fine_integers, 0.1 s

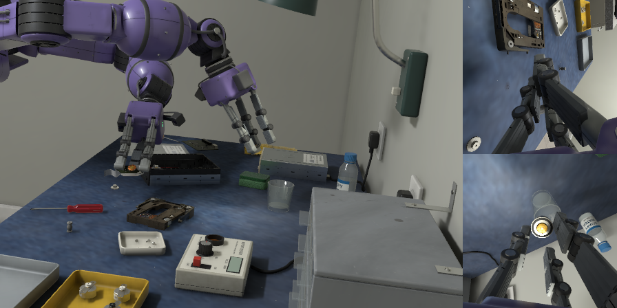R 758 -411 915, 49 -17 -85, 76 56 32, 26. L 497 -392 841, -20 -82 -54, -14 -52 84, 1. Camera 455 -1744 1221, 18 95 -24, 98 -16 9
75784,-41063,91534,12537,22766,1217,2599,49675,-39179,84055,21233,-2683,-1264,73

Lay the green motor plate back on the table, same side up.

78955,-41733,89334,12198,22643,1283,0,49385,-39325,83255,22717,-2039,-1498,0
